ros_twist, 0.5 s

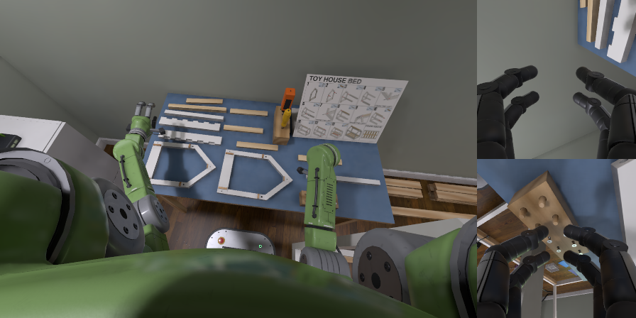R 344 -291 80, -16 -30 -94, 89 -46 0, 17, tips 18 -17 147, 18 16 147, -18 16 147, -18 -17 147. L 580 458 190, 93 18 -31, -33 14 -93, 45, tips 18 30 147, 18 -31 147, -18 -31 147, -18 30 147. Base. Camera 93 9 837, 44 6 -90, 13 -99 0

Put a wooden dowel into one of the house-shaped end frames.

right_twist: {linear: {x: 0.001, y: 0.003, z: -0.034}, angular: {x: 0.00, y: 0.00, z: 0.00}}
right_gripper: {position: 0.017}
right_thumb: {thumb_x: 0.000, thumb_y: 0.000, thumb_z: 0.000}
right_index: {index_x: 0.000, index_y: 0.000, index_z: 0.000}
right_middle: {middle_x: 0.000, middle_y: 0.000, middle_z: 0.000}
right_ring: {ring_x: 0.000, ring_y: 0.000, ring_z: 0.000}
left_twist: {linear: {x: 0.001, y: 0.000, z: 0.000}, angular: {x: 0.00, y: 0.00, z: 0.00}}
left_gripper: {position: 0.045}
left_thumb: {thumb_x: 0.000, thumb_y: 0.000, thumb_z: 0.000}
left_index: {index_x: 0.000, index_y: 0.000, index_z: 0.000}
left_middle: {middle_x: 0.000, middle_y: 0.000, middle_z: 0.000}
left_ring: {ring_x: 0.000, ring_y: 0.000, ring_z: 0.000}
cmd_vel: {linear: {x: 0.000, y: 0.000}, angular: {z: 0.000}}
